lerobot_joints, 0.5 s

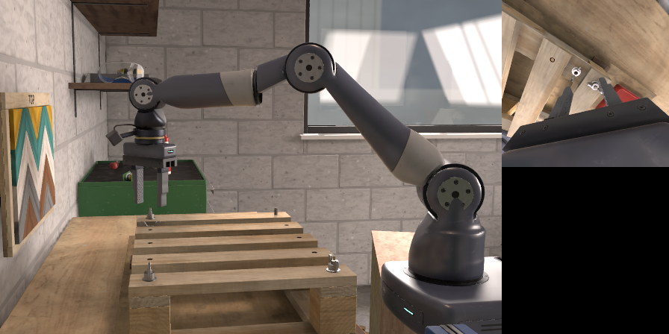R joints 17 54 39 -1 86 -67, 647 -187 180, 1 -1 -100, 77 -64 2, 53. Torso joints 545. Base. Camera 634 1034 403, -16 -98 -13, -99 17 1
{"j1.pos": 17.5, "j2.pos": 54.4, "j3.pos": 39.4, "j4.pos": -0.7, "j5.pos": 85.5, "j6.pos": -67.4, "grip.pos": 48, "t1.pos": 544.8, "forward.pos": 0.0, "left.pos": 0.0, "turn_left.pos": 0.0}

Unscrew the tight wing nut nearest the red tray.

{"j1.pos": 19.7, "j2.pos": 55.8, "j3.pos": 36.9, "j4.pos": -0.6, "j5.pos": 86.5, "j6.pos": -27.1, "grip.pos": 48, "t1.pos": 544.8, "forward.pos": 0.0, "left.pos": 0.1, "turn_left.pos": 0.0}
